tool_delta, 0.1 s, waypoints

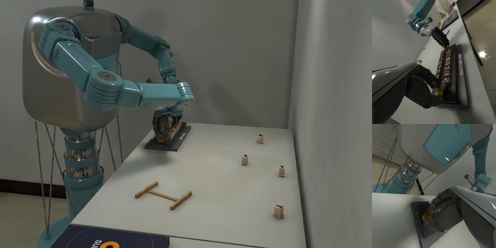R -90 505 1371, -7 99 15, -47 -17 87, 28, tips 15 25 124, 24 68 125, 6 69 125. L -46 507 1592, 6 99 -14, -38 16 91, 28, tips 15 -25 124, 24 -68 126, 7 -69 125. Base. Camera 564, 0 32 95, 100 0 0

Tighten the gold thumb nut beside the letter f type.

R497500502500514412499t500500500i500499500m500500500 L498498500500485413500t500500500i500500500m500500500 B500500500
